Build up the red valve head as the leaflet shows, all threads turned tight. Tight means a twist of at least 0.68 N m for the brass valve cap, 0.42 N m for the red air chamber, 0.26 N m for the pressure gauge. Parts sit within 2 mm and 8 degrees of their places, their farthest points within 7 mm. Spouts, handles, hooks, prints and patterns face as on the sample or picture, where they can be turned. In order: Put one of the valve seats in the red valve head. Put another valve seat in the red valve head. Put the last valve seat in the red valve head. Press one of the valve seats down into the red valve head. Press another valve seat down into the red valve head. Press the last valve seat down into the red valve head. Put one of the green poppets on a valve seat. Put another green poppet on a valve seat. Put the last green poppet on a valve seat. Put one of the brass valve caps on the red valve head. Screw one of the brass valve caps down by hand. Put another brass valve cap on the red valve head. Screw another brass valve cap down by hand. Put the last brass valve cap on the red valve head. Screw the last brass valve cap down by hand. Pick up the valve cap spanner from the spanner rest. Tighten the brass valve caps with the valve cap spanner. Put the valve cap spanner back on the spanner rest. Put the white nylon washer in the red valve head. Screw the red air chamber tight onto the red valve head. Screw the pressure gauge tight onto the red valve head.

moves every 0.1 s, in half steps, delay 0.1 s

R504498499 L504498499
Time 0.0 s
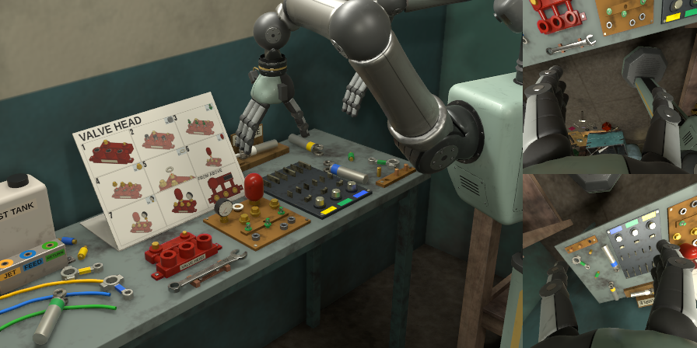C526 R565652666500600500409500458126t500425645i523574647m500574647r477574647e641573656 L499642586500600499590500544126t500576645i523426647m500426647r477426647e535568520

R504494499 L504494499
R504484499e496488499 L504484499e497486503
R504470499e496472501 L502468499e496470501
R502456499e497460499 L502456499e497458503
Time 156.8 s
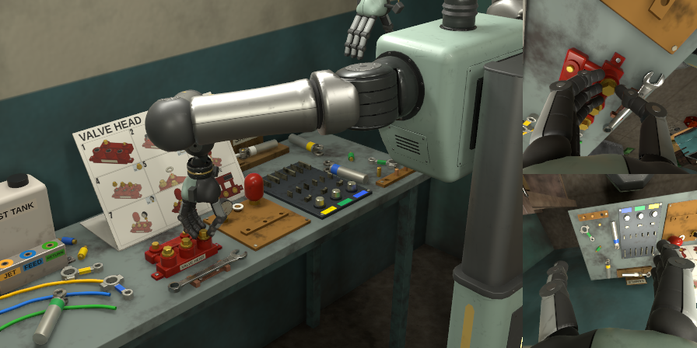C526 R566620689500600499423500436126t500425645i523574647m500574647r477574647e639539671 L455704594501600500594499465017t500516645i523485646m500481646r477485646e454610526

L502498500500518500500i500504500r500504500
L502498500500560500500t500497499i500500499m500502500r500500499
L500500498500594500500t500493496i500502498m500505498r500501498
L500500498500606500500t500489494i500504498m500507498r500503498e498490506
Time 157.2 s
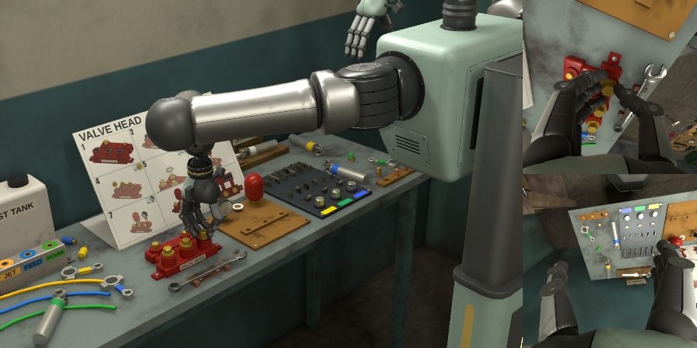C526 R566620689500600499423500436126t500425645i523574647m500574647r477574647e639539671 L455704594501600500573499432016t500514645i523488646m500480647r477488645e454609527

L500498498500608500500
L498498500500612500500t500489495m500508498r500504499
L498498502500608500500t500490496
L498498502502610500500e498486506
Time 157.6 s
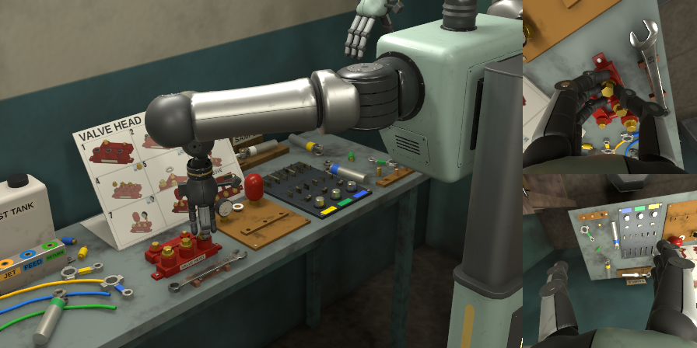C526 R566620689500600499423500436126t500425645i523574647m500574647r477574647e639540671 L455705593501600499501499400014t500513644i523491645m500481646r477491644e453608527

L498498504502610500500i500501500
L500496504500608502500
L500496504500610502500t500489496
L502498506500610500500m500508498
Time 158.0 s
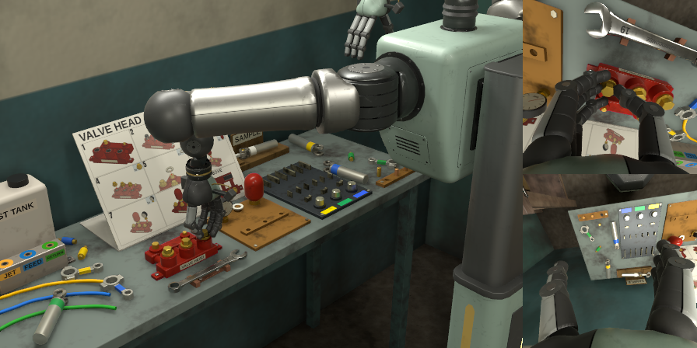C526 R566620689500600499423500436126t500425645i523574647m500574647r477574647e639540671 L454705593501600500428500430014t500513644i523492645m500481646r477492644e453606527

L502498506500610500500e499488512
L504498506500610500500
L504498506500612500500
L506498506500612500500
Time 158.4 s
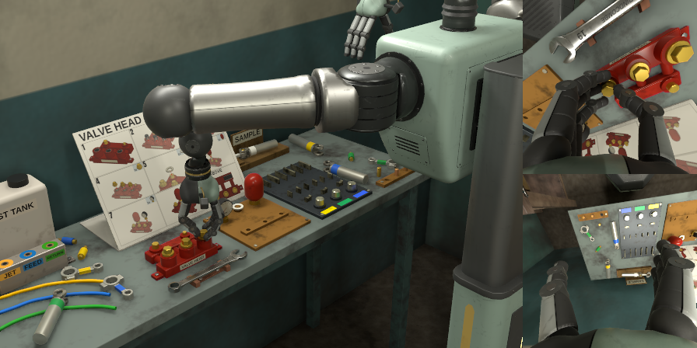C526 R566620689500600500423500436126t500425645i523574647m500574647r477574647e639540671 L454705594501600500400501505014t500513645i523492645m500481646r477492644e453604528

L506498506502610500500
L508498503502608500500e499484508
L508498503500610500500
L508498501500610500500
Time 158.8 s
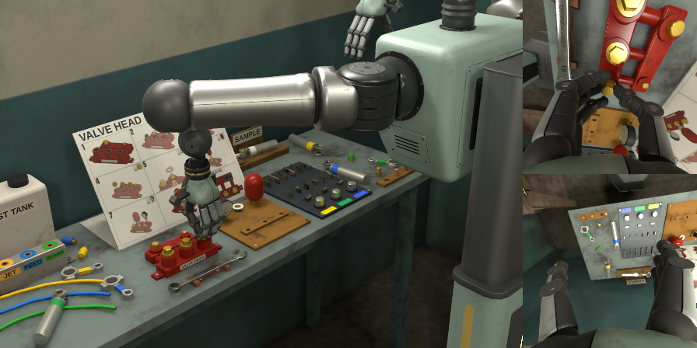C526 R566620689500600500423500436126t500425645i523574647m500574647r477574647e639539671 L454705595501600500443501582014t500513645i523492645m500481646r477492644e453601529

L510498501500610500500
L510498499500608500500
L508498497500608500500
L508498497500610500500m500509497e501488512
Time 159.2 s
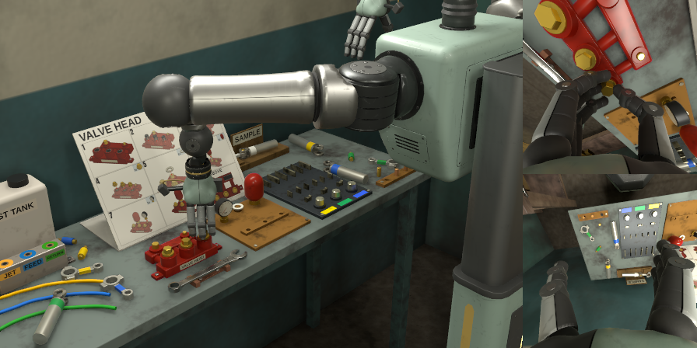C526 R566620689500600499423500436126t500425645i523574647m500574647r477574647e640539671 L454705595501600500510500599014t500513645i523492645m500481647r477492644e453600530

L508498495500612500500e501482512
L506498496500610500500
L506498494500610500500
L504498494500610500500
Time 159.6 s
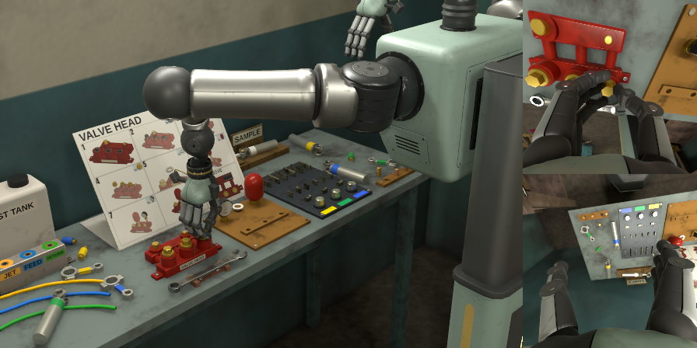C526 R566620689500600499423500436126t500425645i523574647m500574647r477574647e640540671 L455705595501600500585499552014t500513645i523492645m500481646r477492644e453597531

L502498494498594500500
L502498494498552500500
L500498496500516500500
hold
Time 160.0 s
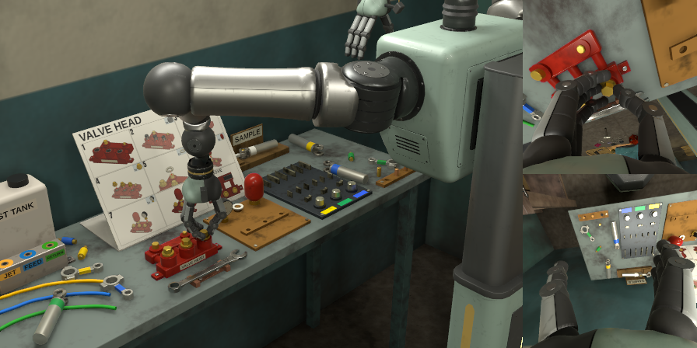C526 R566620689500600499423500436126t500425645i523574647m500574647r477574647e639540671 L456705595501600500598499521014t500513645i523492645m500481646r477492644e453596532

hold
L500496496t500493497m500506498
Lt500499500m500501500
Lt500501500i500499500m500499500r500499500
hold
Lt500500499i500498500m500499500r500498500
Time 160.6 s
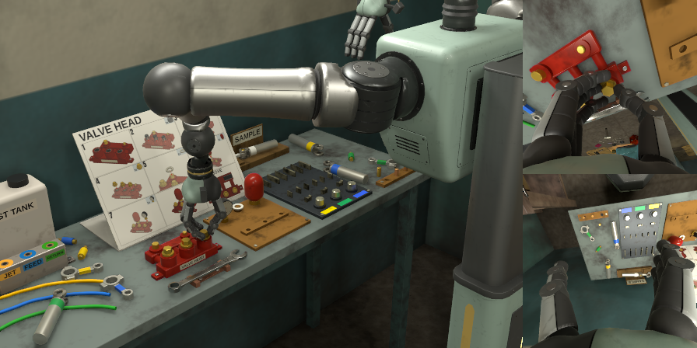C526 R566620689500600499423500436126t500425645i523574647m500574647r477574647e639540671 L455705595501600500598499521017t500515645i523492645m500480647r477492644e453596532

Lt500500499i500498500m500498500r500498500
Lt500503499i500495500m500495500r500495500
Lt500507499i500492501r500492501
Lt500507500i500491502m500497500r500492502
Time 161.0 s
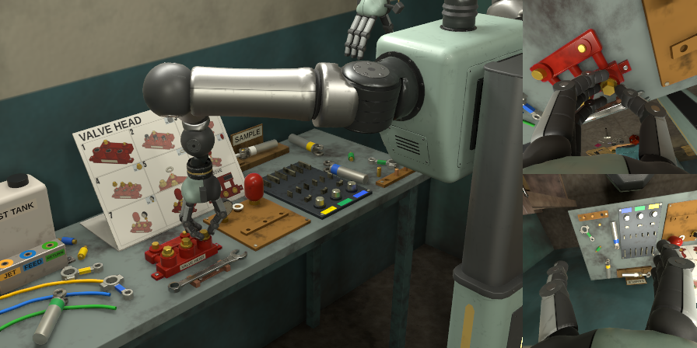C526 R566620689500600499423500436126t500425645i523574647m500574647r477574647e639540671 L455705594501600500598499521025t500519644i523486645m500476647r477486644e453596531

L502496498t500505500m500499500r500494502
L502490498t500502500i500496501m500502500r500496501
L502484498500498500500r500497501
L504474494500484502500m500503500
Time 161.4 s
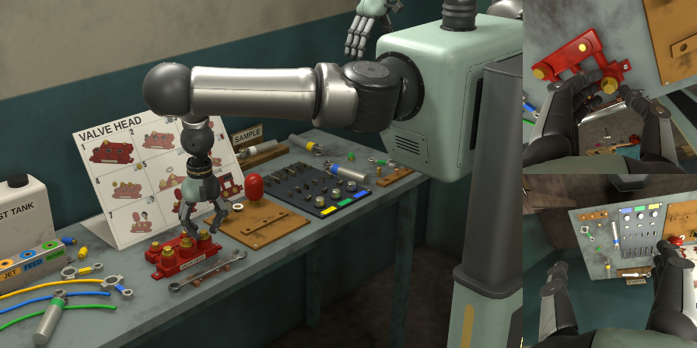C526 R566620689500600499423500436126t500425645i523574647m500574647r477574647e639540671 L455702594501600500597499523027t500522644i523481646m500477647r477481646e453595531

L505470486500466502500i500498500
L508482475498438502500r500499500e501494480
L510496467498416502500e501502480
L509504461498404502500e503510480
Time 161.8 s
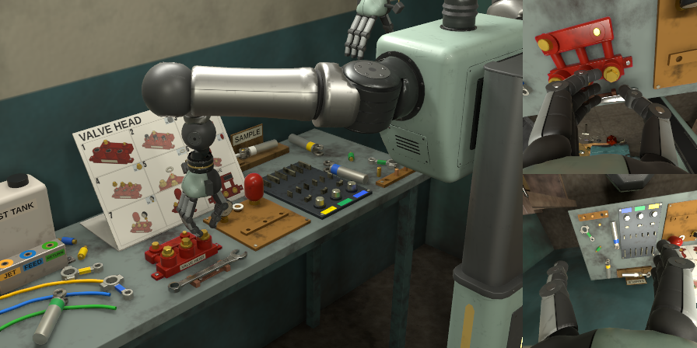C526 R566620689500600499423500436126t500425645i523574647m500574647r477574647e639539671 L457699588499600499574501567026t500522644i523479646m500479647r477480646e454594526

L507510461498402502500e503512482
L509512461496402502500
L509510463496402502500
L509512461496404500500
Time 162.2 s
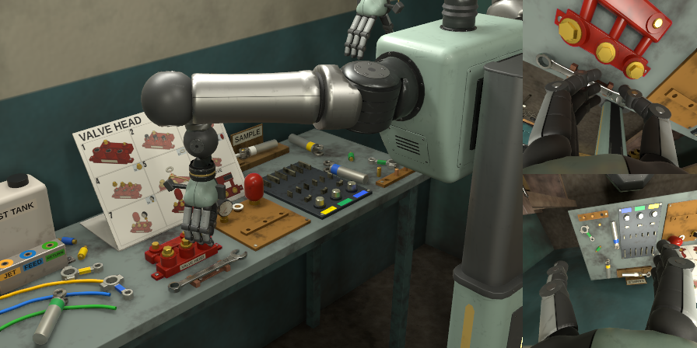C526 R566620689500600499423500436126t500425645i523574647m500574647r477574647e639540671 L458702580500600495510505599026t500522644i523479646m500479647r477479646e454597520

L507510461496400500500
L507510461496402500500
L507514463496408498500e506508477
L508520471498428498500
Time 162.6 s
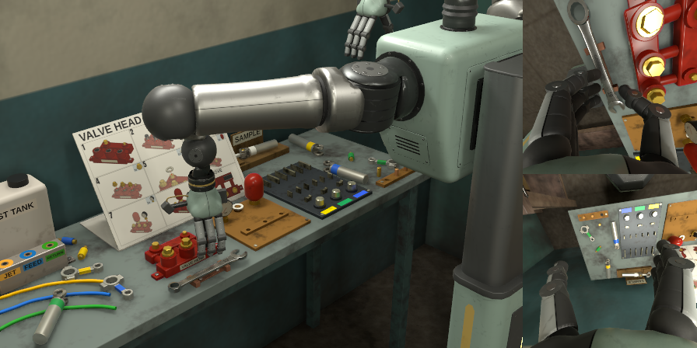C526 R566620689500600499423500436126t500425645i523574647m500574647r477574647e639540671 L460706572505600494444508582026t500522644i523479646m500479647r477479646e455600514

L505522484498454500500
L503516490498476500500
hold
hold
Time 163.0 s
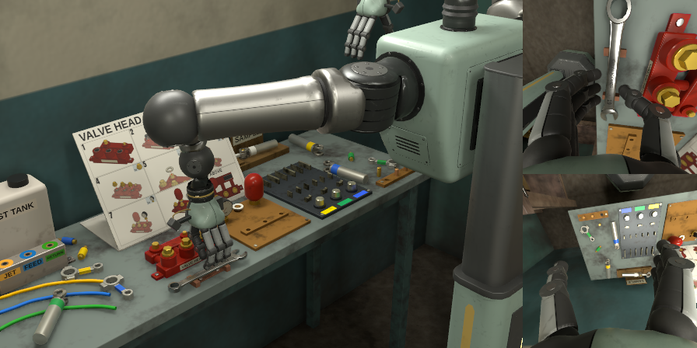C526 R566620689500600499423500436126t500425645i523574647m500574647r477574647e639540671 L460709571507600494432509572026t500522644i523479646m500479647r477479646e456602512

hold
L504514502
L504530502
L502532500500500500500
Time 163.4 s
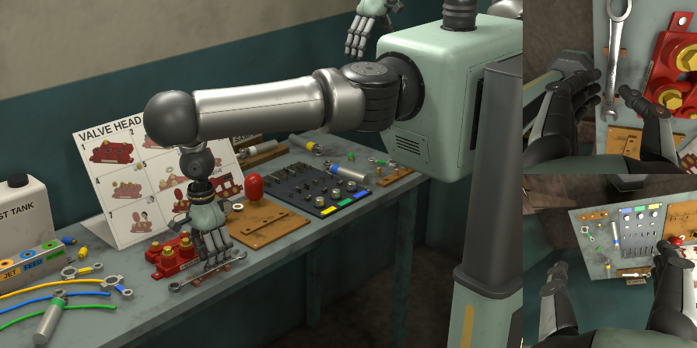C526 R566620689500600499423500436126t500425645i523574647m500574647r477574647e639540671 L460713571507600493432509573026t500522644i523479646m500479647r477479646e455603514

L502526500t500499500i500501500m500502500r500501500
L502516500t500496500i500505500m500505500r500505500
hold
Lt500496500i500505500m500505500r500505500
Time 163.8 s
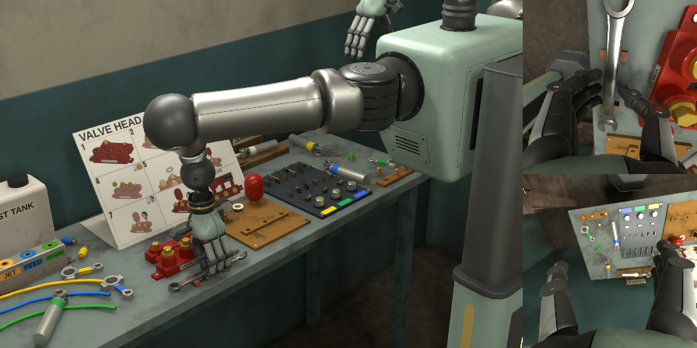C526 R566620689500600499423500436126t500425645i523574647m500574647r477574647e639540671 L460716571507600494432509572020t500520644i523482646m500482647r477482647e455604515

Lt500496500i500505500m500505500r500505500
Lt500496500i500505500m500505500r500505500
Lt500501500i500502500m500501500r500499500
Lt500493497i500503498m500503498r500503498
Lt500485494i500507497m500507497r500507497
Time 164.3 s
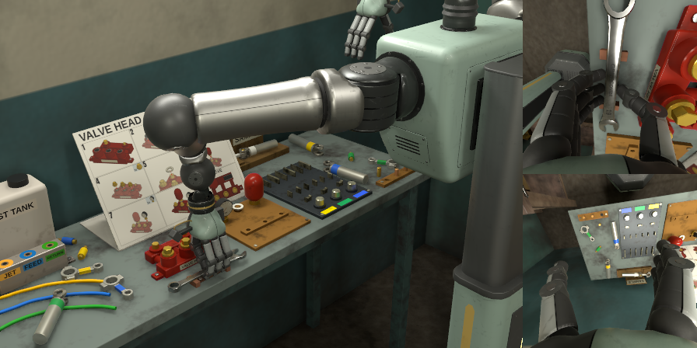C526 R566620689500600499423500436126t500425645i523574647m500574647r477574647e639540671 L460716571507600494432509572016t500519645i523485647m500485647r477485647e455604515

L502496498t500479490i500510496m500510496r500511496
L504492498t500480491m500510496
L504490500m500511496r500511496
Li500510496
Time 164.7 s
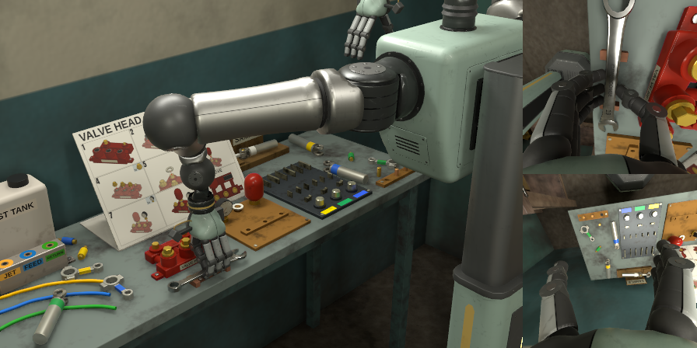C526 R566620689500600499423500436126t500425645i523574647m500574647r477574647e639540671 L460715571507600494432509573013t500517644i523486646m500486646r477485646e455604514

hold
hold
L502490500
L502482500500496500500
L508472503500484500500
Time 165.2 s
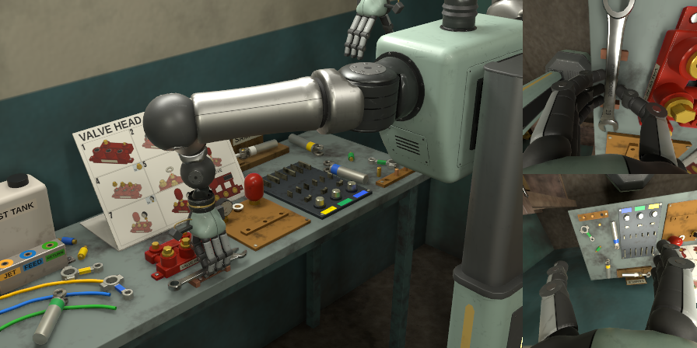C526 R566620689500600499423500436126t500425645i523574647m500574647r477574647e639540671 L460714571507600494431509572013t500517644i523486646m500486646r477485646e455603514

L519466509500466500500
L531468516500440500500
L540474521500416500500e498492502
L544478523500404500500
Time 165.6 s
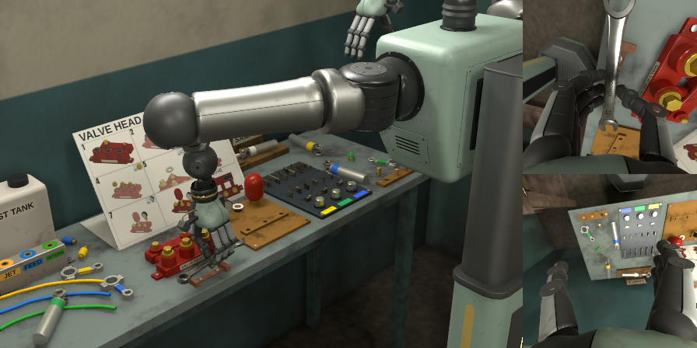C526 R566620689500600499423500436126t500425645i523574647m500574647r477574647e639539671 L465708574509600496411509545013t500517644i523486646m500486646r477486646e456602513

L544478525500404500500
L544480525500402500500
L544480525500402500500
Re496500498 L546480523500400500500e497496512
